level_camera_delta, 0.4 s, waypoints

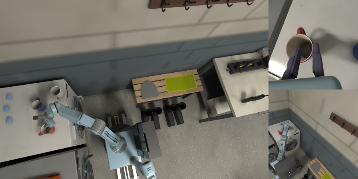R -516 1313 111, -60 64 -48, -62 0 78, 26. Base. Camera 1446, 13 95 29, 99 -14 0

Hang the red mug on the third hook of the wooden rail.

R484543489500500500500
